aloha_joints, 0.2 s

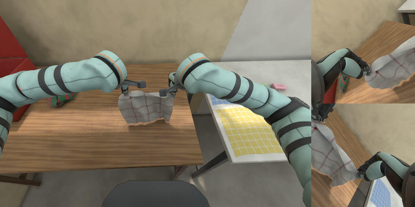R joints 66 40 -46 123 84 -124 110, 466 -64 1017, 5 1 -100, 98 17 5, 0, tips 12 31 105, 18 40 105, 4 38 105. L joints 74 50 -55 126 94 -131 136, 464 116 1025, 5 1 -100, -99 -16 -5, 0, tips 15 -30 104, 18 -41 105, 4 -36 104. Torso joints 256. Base. Head 0 46. Camera 132 0 1375, 61 0 -79, 0 -100 0
[1.294, 0.878, -0.966, 2.206, 1.648, -2.283, 2.381, 0.00, 0.015, -0.030, 0.104, 0.018, -0.041, 0.105, 0.004, -0.036, 0.104, 1.144, 0.696, -0.808, 2.155, 1.459, -2.172, 1.921, 0.00, 0.012, 0.031, 0.105, 0.018, 0.040, 0.105, 0.004, 0.038, 0.105, 0.256, 0.000, 0.000, 0.000, 0.000, 0.799]

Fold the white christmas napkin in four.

[1.226, 0.836, -0.919, 2.106, 1.540, -2.226, 2.236, 0.00, 0.016, -0.055, 0.092, 0.015, -0.021, 0.095, 0.004, -0.030, 0.100, 1.120, 0.664, -0.791, 2.051, 1.381, -2.086, 1.785, 0.00, 0.016, 0.059, 0.091, 0.015, 0.022, 0.095, 0.004, 0.031, 0.099, 0.255, 0.000, 0.000, 0.000, 0.001, 0.799]
